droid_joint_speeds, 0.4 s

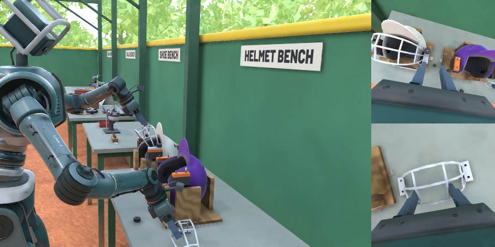R joints 34 49 -61 99 -151 63 60, 502 -272 74, 48 -6 -87, -13 -99 -1, 73. L joints 56 55 -46 121 -129 91 52, 506 257 342, 58 1 -81, 2 -100 0, 34. Torso joints 480. Base. Camera 148 -1361 640, 32 93 -18, 95 -32 3

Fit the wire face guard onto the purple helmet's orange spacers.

[0.04, 0.05, 0.04, 0.11, 0.06, 0.10, -0.01, 0.47, 0.00, 0.00, 0.00, 0.00, 0.00, 0.00, 0.00, 0.69, 0.000, 0.000, 0.000, 0.000]
